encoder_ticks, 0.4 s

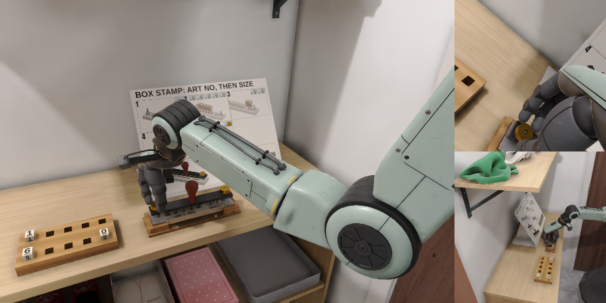R joints -48 11 92 -15 -70 24, 481 408 67, -1 -1 -100, 91 42 -2, 22, tips 17 34 148, 32 76 150, 7 74 149, -13 52 68. Torso joints 736. Camera -139 291 508, 89 -6 -45, -6 -100 3
1496,2172,3097,1883,1251,2325,22,17,34,148,32,76,150,7,74,149,-13,52,68,736

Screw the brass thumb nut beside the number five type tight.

1565,2172,3097,2086,1285,1988,30,19,32,148,31,80,150,8,80,150,-13,48,79,736
